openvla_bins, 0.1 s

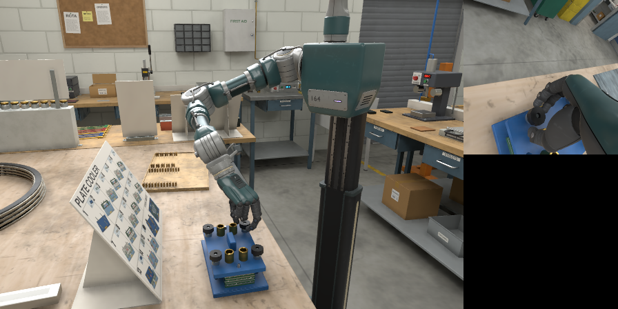R 32 184 891, -2 95 31, 80 20 -57, 30, tips 15 25 124, 24 70 126, 6 69 126, -10 41 60, -21 39 55. Base. Camera 545, 0 -95 -32

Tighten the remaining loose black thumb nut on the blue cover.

128 128 128 128 113 122 54 128 128 128 128 129 128 128 128 128 128 128 128 128 128 128 128 128 128
